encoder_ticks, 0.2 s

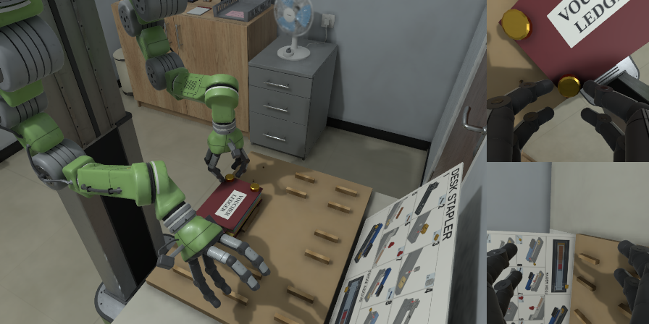R joints 2 -41 55 97 154 66 -20, 549 -241 1019, 81 -14 -57, -58 -10 -81, 114, tips 18 -65 147, 18 65 147, -18 65 147, -18 -65 146. L joints -23 -59 83 83 129 136 -158, 322 94 944, 0 0 -100, -65 -76 0, 33, tips 18 24 147, 18 -24 147, -18 -24 146, -18 24 146. Torso joints 780. Base. Camera 744 -540 1619, -39 66 -64, 87 49 -3
2067,1585,2677,3151,3798,2804,1818,114,18,-65,147,18,65,147,-18,65,147,-18,-65,146,1782,1382,2995,2987,3511,3599,248,33,18,24,147,18,-24,147,-18,-24,146,-18,24,146,780,0,0,2048

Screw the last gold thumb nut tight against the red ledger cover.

2068,1585,2677,3150,3798,2804,1818,114,18,-66,147,18,64,147,-18,65,147,-18,-66,146,1764,1412,2952,3020,3479,3642,484,33,18,24,147,18,-24,147,-18,-24,146,-18,24,147,780,0,0,2048
